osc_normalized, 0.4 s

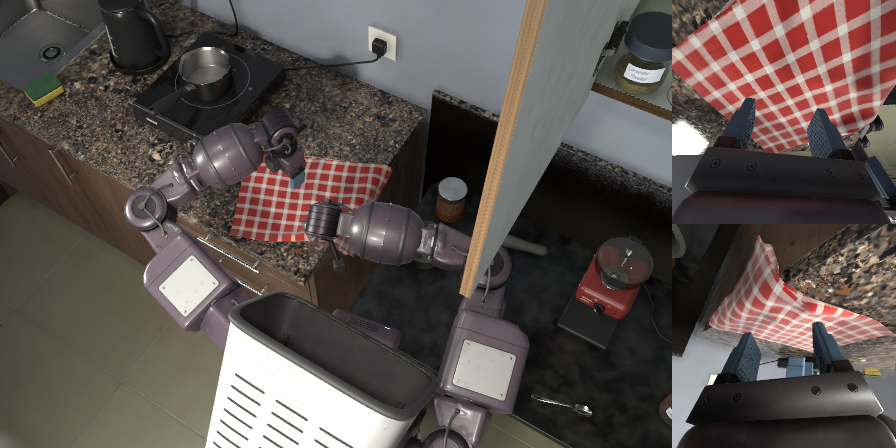R 594 262 997, 40 31 -87, -84 51 -20, 65. L 676 427 991, 0 0 -100, -24 -97 0, 65. Camera -91 -282 2383, 43 32 -85, 54 -84 -5

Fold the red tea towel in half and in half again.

[0.006, 0.227, -0.043, 0.044, 0.166, -0.414, -0.38, 0.290, -0.077, -0.045, 0.003, 0.004, 0.450, -0.39]
